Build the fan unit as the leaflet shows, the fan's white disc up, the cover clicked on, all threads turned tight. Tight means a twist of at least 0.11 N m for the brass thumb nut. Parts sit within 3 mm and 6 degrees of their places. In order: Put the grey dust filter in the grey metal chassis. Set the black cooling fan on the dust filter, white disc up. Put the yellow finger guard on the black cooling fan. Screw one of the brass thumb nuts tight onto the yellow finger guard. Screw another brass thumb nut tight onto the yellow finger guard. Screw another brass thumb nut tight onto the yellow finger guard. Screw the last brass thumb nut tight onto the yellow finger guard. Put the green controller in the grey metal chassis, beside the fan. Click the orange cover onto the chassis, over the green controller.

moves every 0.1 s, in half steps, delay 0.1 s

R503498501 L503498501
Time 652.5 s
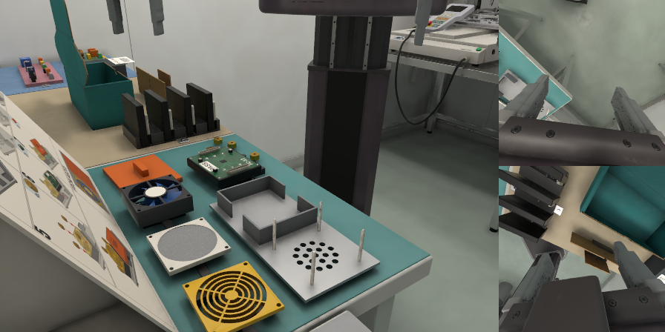C526 R438531483500600501405500532094e477420504 L571524389500600500594500467094e588422440

B501501497
B505504488
B510509475
B516514462
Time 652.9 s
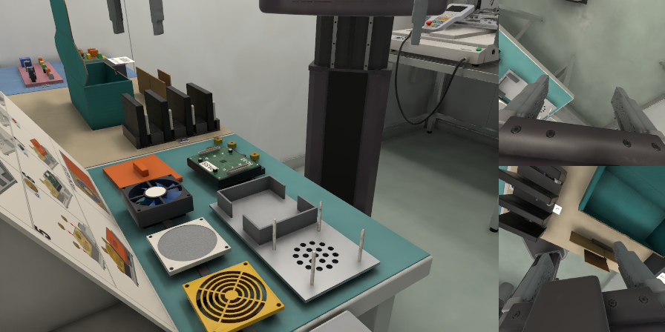C526 R437531486501600500406501535094e477421505 L567524387500600499593500464094e586422437

B520518450
R503498498 B525520440
B528523432
B531525426
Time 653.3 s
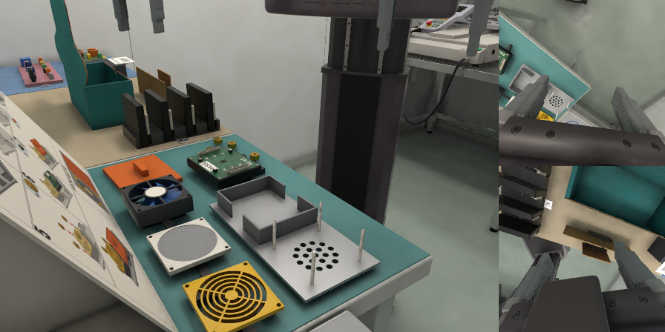C526 R437531495501600500413500550094e479421507 L549524376500600500586500449094e575423423

B532526422
B533526420
B533527420
B533526422
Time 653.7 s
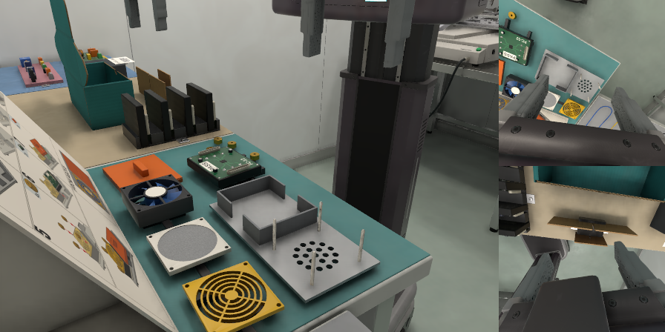C526 R439531508501600500427500569094e483421511 L521524367500600500572500431094e557423406

B531524427
B527522433
B523520442
B519517452
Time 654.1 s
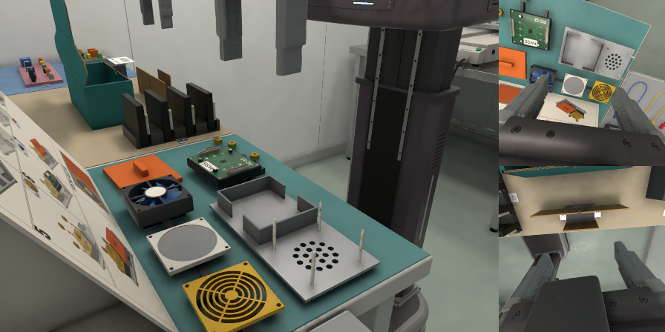C526 R443531518501600500442500581094e487420513 L495524364500600500557500418094e539422396

B515513464
B510508477
B504503490
hold
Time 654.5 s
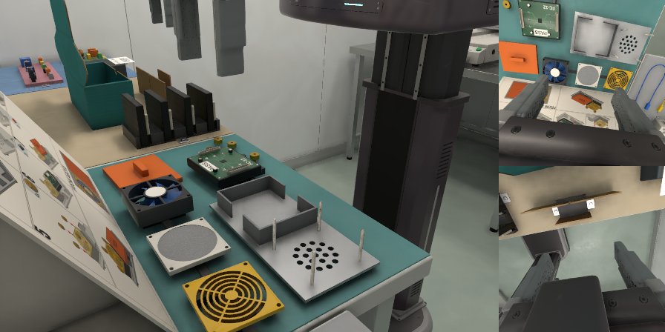C526 R445531522501600500448500586094e488420514 L486524364500600500551500414094e532422393

hold
hold
hold
hold
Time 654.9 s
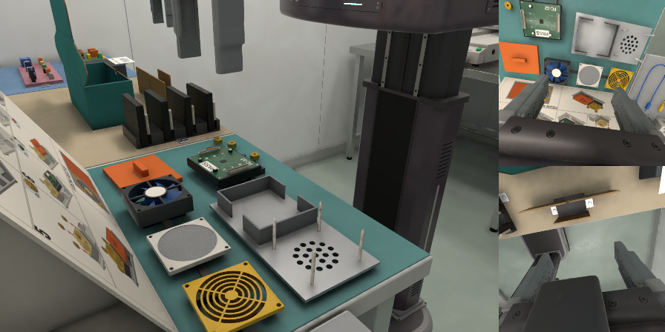C526 R445531523501600500448500586094e488421514 L486524365500600500551500414094e532422393

L497512492500480500500
L495526487500458500500
L492544479500436500500
L489556471500422500500
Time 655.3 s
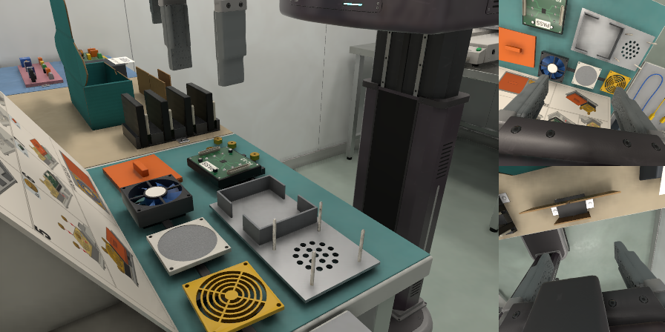C526 R445531523501600500448500586094e488420514 L484529363500600500572500430094e529427390

L486562467499410502500
L484564467499406502500
L484564467499406502500
L484566467499406502500
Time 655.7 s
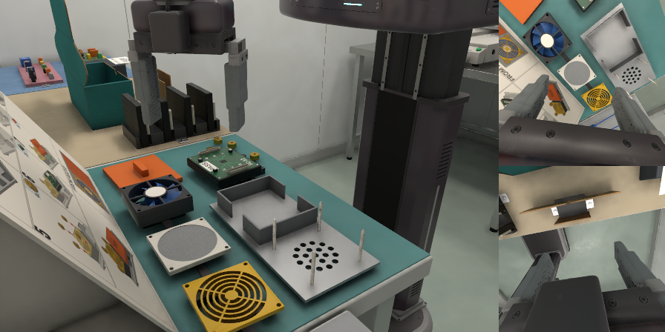C526 R445531523501600500448500586094e488420514 L481543356500600500599500489094e524438384

L486570467497410501500
L487572470498418499500
L490572478499438502500
L495568487499460502500
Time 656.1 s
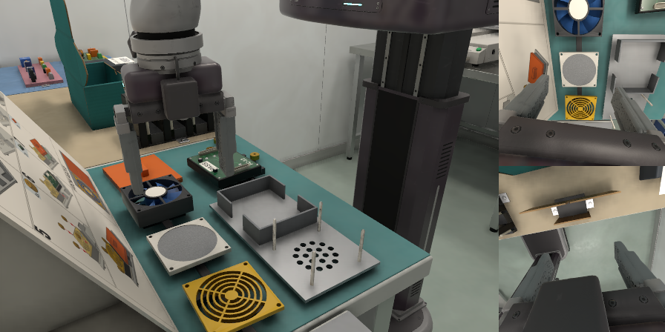C526 R445531523501600500448500586094e488420514 L478558350501600500589499545094e519453379

L498556495499482502500
L501542498499494502500
L500522500
L502506501
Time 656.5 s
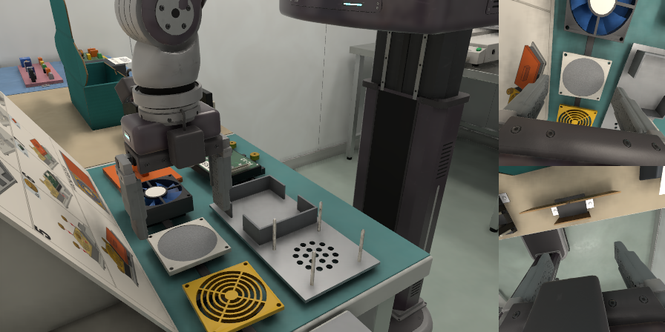C526 R445531523501600500448500586094e488420514 L477568349500600501585500552094e518461377

hold
hold
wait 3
L504496500
hold
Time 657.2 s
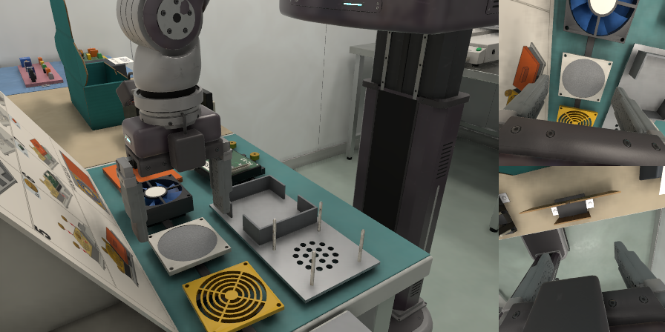C526 R445531523501600500448500586094e488420514 L477567349500600500585500552094e518461378

hold
hold
L501518503
L503538503
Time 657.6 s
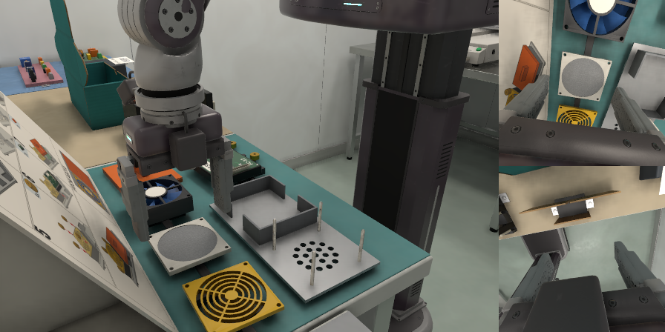C526 R445531523501600500448500586094e488420514 L478567349500600500585500552094e518461377

L505544504
L504536502
L504524502499502502500
L502510501499502502482
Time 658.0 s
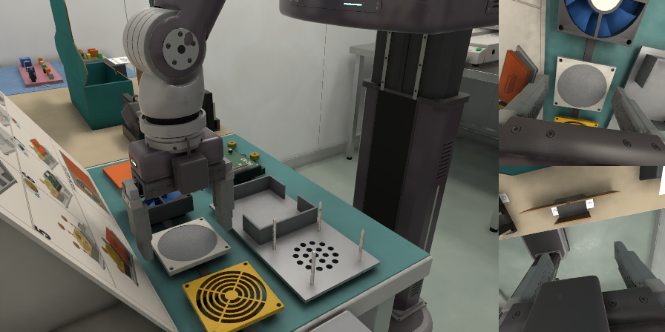C526 R445531523501600500448500586094e488420514 L478576350500600500585500552094e517468377

L502502501
hold
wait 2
L503500499500498500496
hold
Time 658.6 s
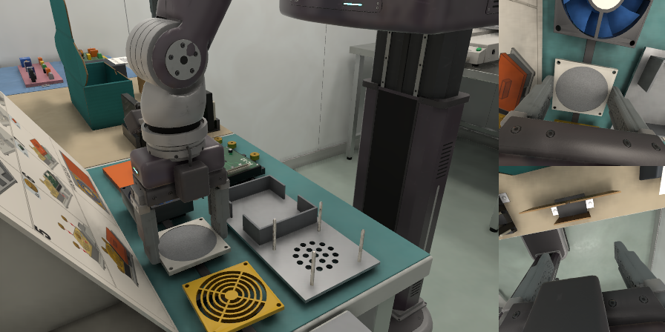C526 R445531523501600500448500586094e488420514 L478577350499600500586500551079e517468377

hold
L506478501
L511456500
L528442497
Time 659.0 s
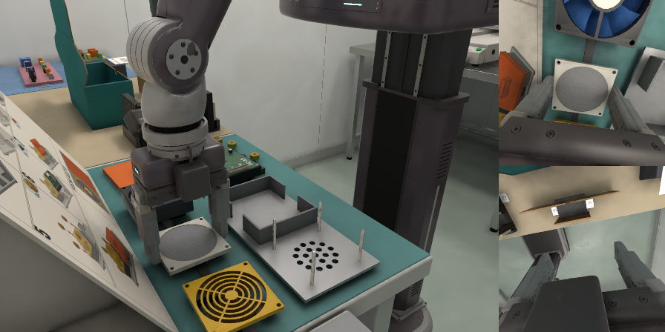C526 R445531523501600500448500586094e488420514 L478574349499600500585501552079e517464377

L551442494
L577454489
L596468486
L605478486
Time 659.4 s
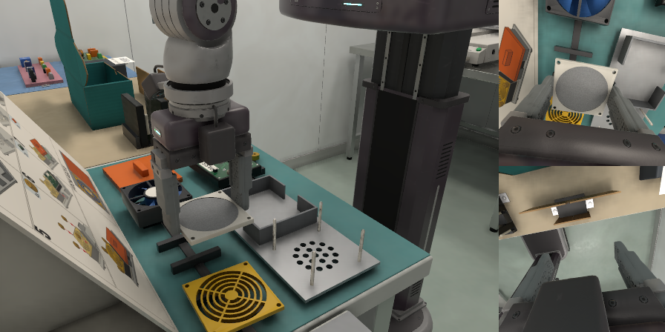C526 R445531523501600500448500586094e488420514 L490564348499600500585501552079e525450375

L605480486
L601484484
L592490486499500497500
L563506491
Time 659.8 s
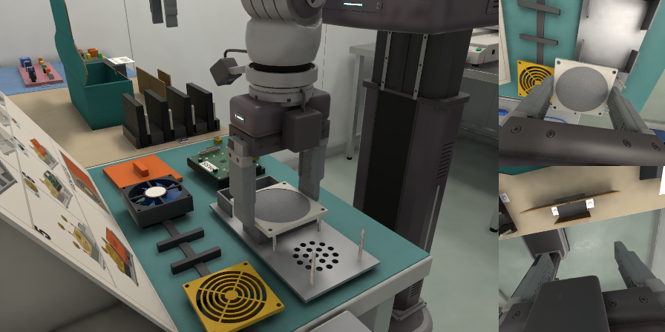C526 R445531523501600500448500586094e488421514 L510561345499600500585501552079e536442370

L535522496
L513520499
L504508500
hold
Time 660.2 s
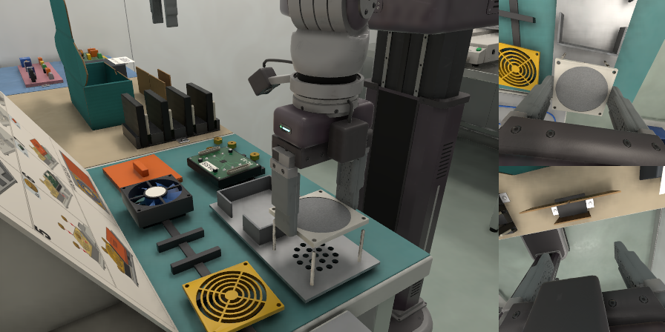C526 R445531522501600500448500586094e488421514 L517564344500600500585500552079e537444369

hold
L503500499500502500500
L503502499
L503504499
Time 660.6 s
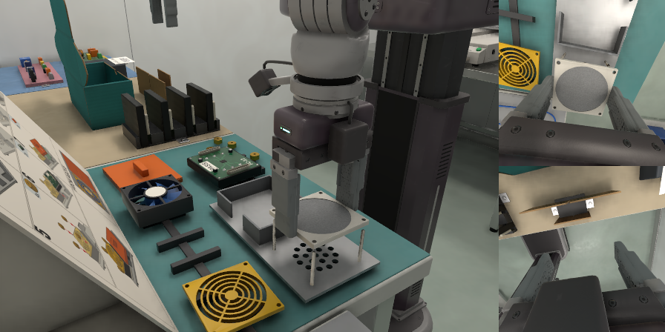C526 R445531523501600500448500586094e488421514 L517564344500600500586500551079e537445368

L502506501
L502510501
L502512501
L502508501
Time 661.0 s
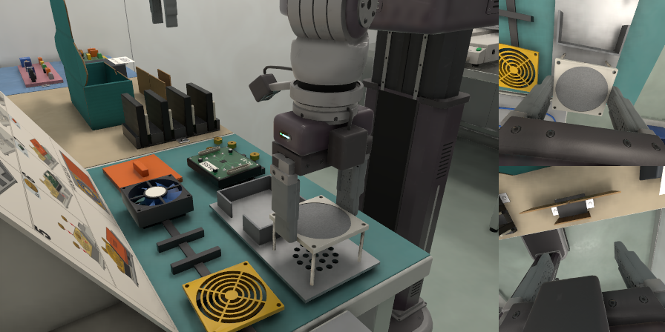C526 R445531523501600500448500586094e488421514 L517566344500600500586500551079e536446368

L502502501
hold
hold
L502516501
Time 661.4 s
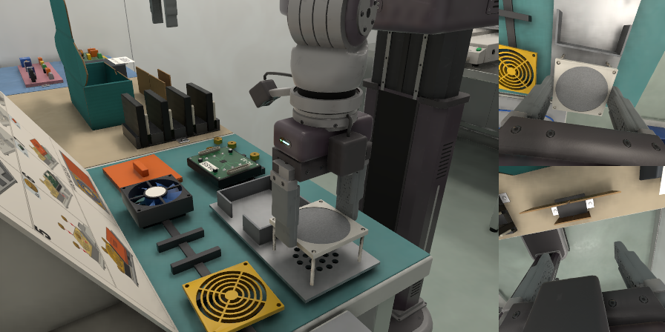C526 R445531523501600500448500586094e488421514 L517567344500600500586500551079e536447368

L502532501
L502540501
L502538501
L502528501
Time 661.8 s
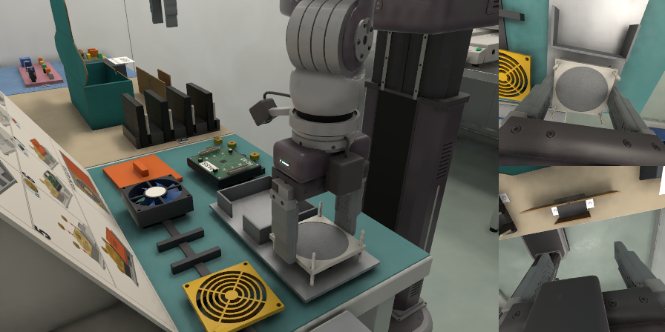C526 R445531523501600500448500586094e488421514 L517574344500600500586500551079e535453366

L502516501501500503515
hold
L502500501500500500500
hold
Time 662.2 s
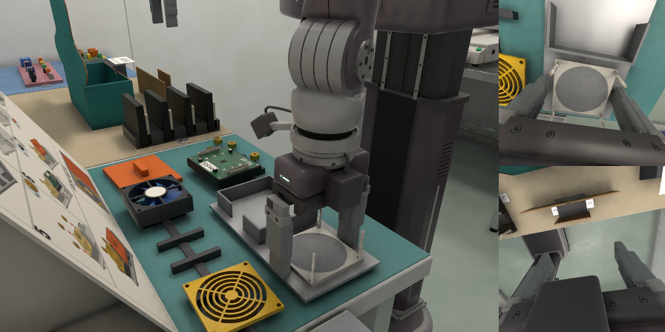C526 R445531523501600500448500586094e488420514 L517577344500600500586500551094e535455365

hold
hold
L502474501
L502448501
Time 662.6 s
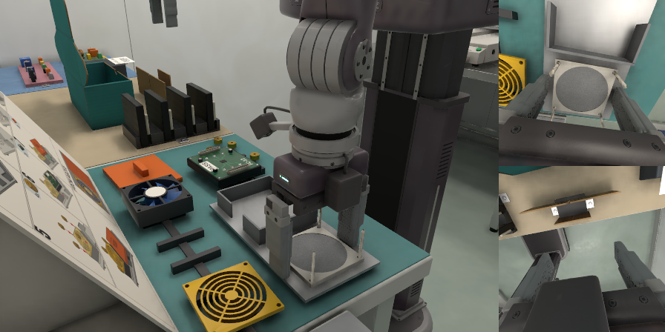C526 R445531522501600500448500586094e488421514 L517575344500600500586500551094e535454365

L496432505
L484430512
L455448526
L427472540
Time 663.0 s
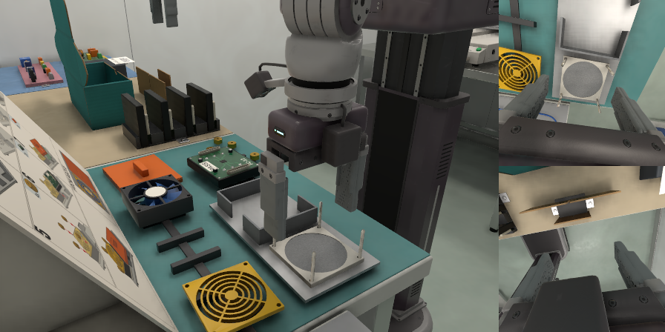C526 R445531523501600500448500586094e488421514 L513562346500600500586500551094e535443371

L408490549
L402496553
L401500554
L403500555
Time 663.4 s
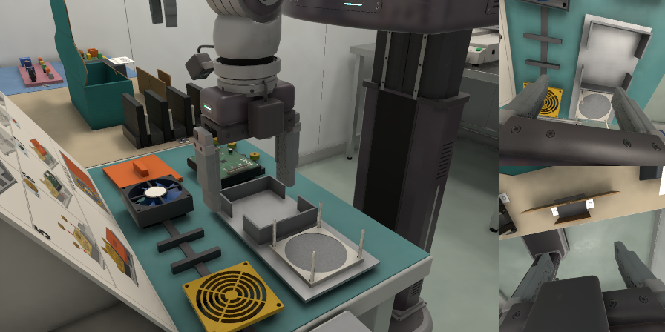C526 R445531523501600500448500586094e488421514 L493561357500600500586500551094e524446380

L403500555
L401500554
L404500553499498502500
L411504548
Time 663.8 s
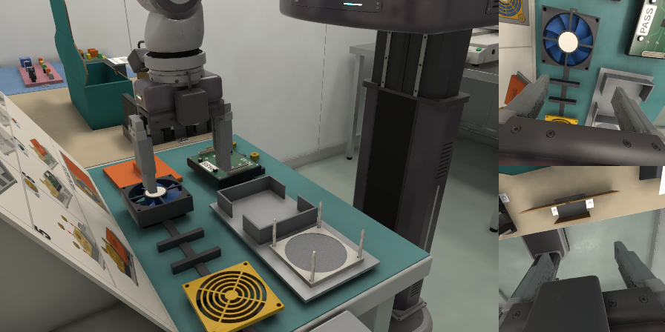C526 R445531523501600500448500586094e488420514 L472561368501600500585500552094e514452389

L439514534
L467526520
L488520508
hold
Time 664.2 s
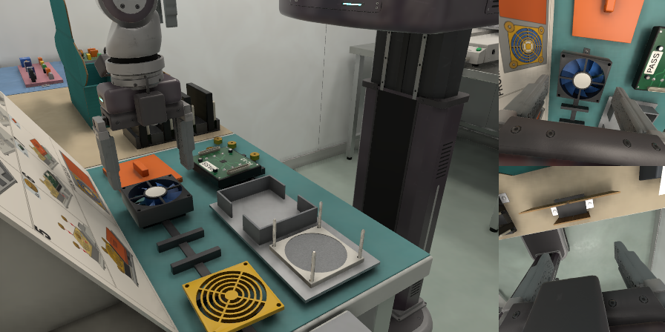C526 R445531523501600500448500586094e488420514 L463565373501600500585500552094e510460393

hold
L503498499502500501500
hold
hold
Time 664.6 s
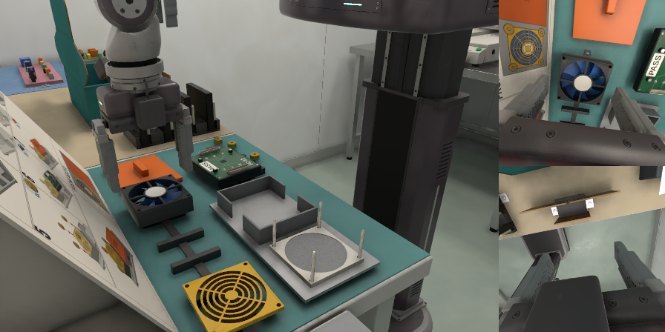C526 R445531523501600500448500586094e488420514 L463565373500600500585500552094e510460393

L505518498
L509538500499502502500
L509546500
L504540500
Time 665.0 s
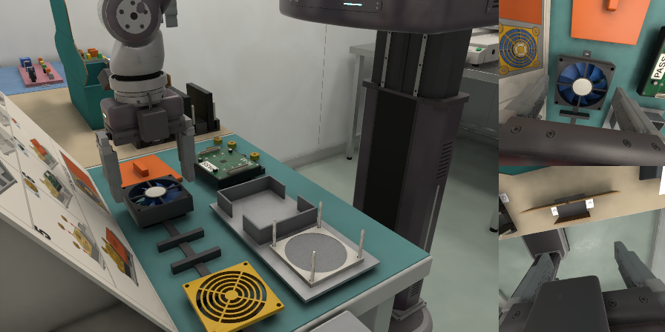C526 R445531523501600500448500586094e488420514 L464571373500600500586500551094e509464392

L502528501
L502514501499500502480
hold
hold
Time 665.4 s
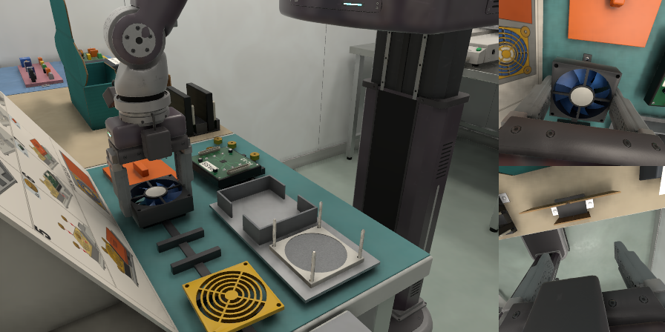C526 R445531523501600500448500586094e488420514 L464576373499600500586501551079e509467392

hold
L505478498502500501493
L511458494500500500504
L530448483
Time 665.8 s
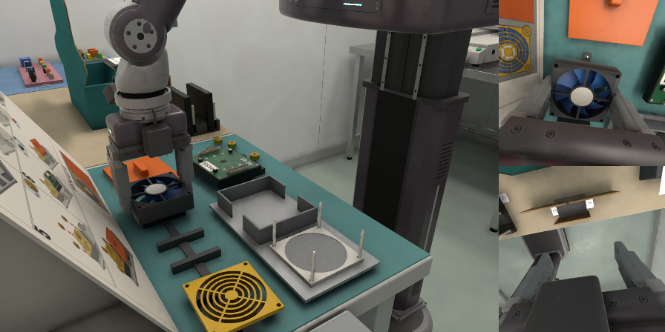C526 R445531523501600500448500586094e488420514 L464572373499600500586501551079e509464392

L553454474
L574466461
L587478453
L590484450
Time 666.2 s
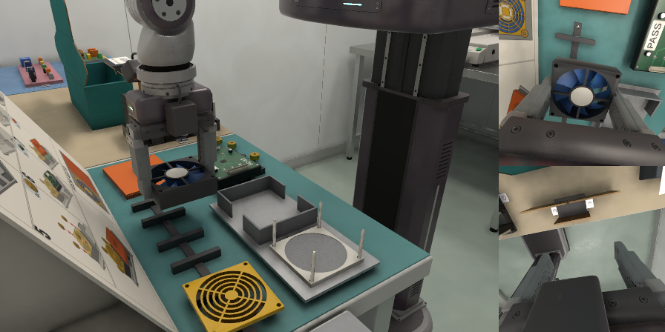C526 R445531523501600500448500586094e488420514 L478565365498600500586502551079e516452386

L592486451
L592486451
L592486451
Re498502499 L592484451499500497500e545472459
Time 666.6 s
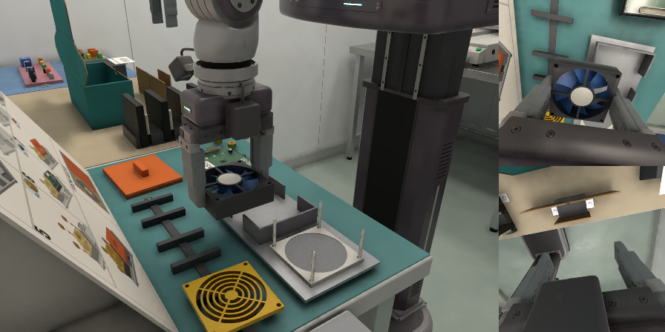C526 R445531523501600500448500586094e488421514 L496562355499600500586501551079e526445378

L592484451
L589488452
L580494459
L555506470
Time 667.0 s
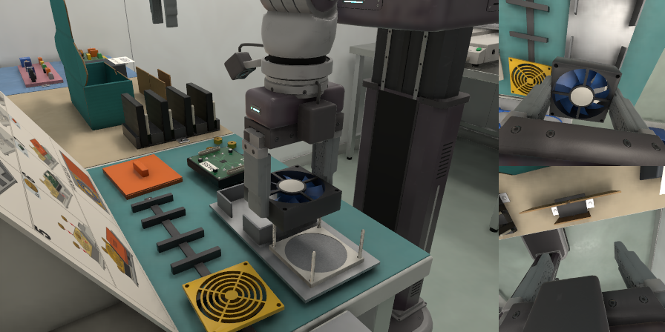C526 R445531523501600500448500586094e488421514 L513560346499600500586501551079e536441371

L530518483
L511516494
hold
L502498501
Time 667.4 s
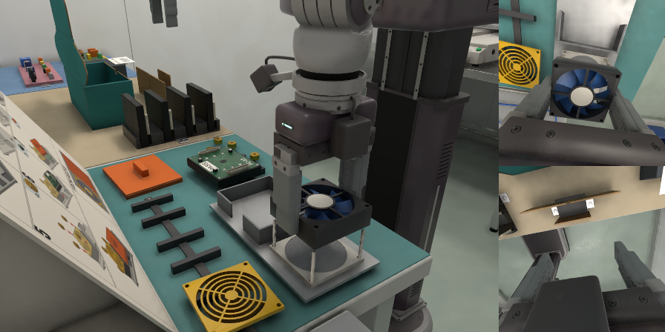C526 R445531522501600500448500586094e488421514 L517563343500600499586500551079e537443368

hold
hold
L502500501
L501502503
